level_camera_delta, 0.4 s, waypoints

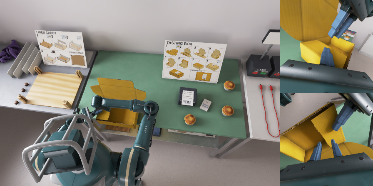R -324 1081 526, -1 96 30, -90 -13 42, 32. L -381 1129 524, 91 9 40, 40 0 -91, 0. Base. Camera 1220, -8 86 50, 100 9 0

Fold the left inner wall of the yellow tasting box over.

R467504532514473480500 L499503500499500501501 B500500500
